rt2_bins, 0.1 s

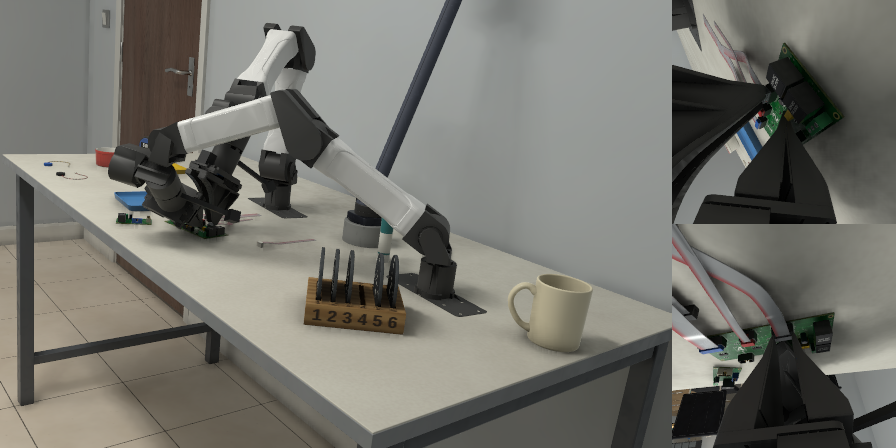R 293 -135 26, 45 12 -89, -25 97 0, 16. L 325 -128 13, -47 -66 -59, 62 24 -75, 0. Camera 826 1119 387, -54 -81 -25, -84 53 11

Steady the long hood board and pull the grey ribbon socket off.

0 128 128 131 128 127 128 235 128 128 128 128 128 128 255
